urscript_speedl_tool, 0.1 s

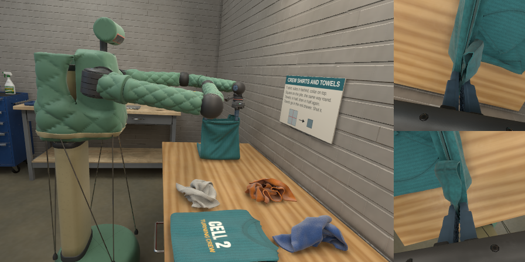R 80 301 1567, 1 100 -6, 11 -6 -99, 5. L 290 298 1595, 1 100 -6, -15 6 99, 4. Base. Camera 1387, 2 24 97, 100 -7 0

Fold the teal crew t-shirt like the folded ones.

speedl(in_tool([0.004, -0.142, 0.038, -0.14, -0.01, 0.00]), a=5) # right
rq_move(255) # right
speedl(in_tool([-0.008, 0.145, 0.036, 0.11, 0.00, 0.00]), a=5) # left
rq_move(255) # left
set_base([0.000, 0.000, 0.00])
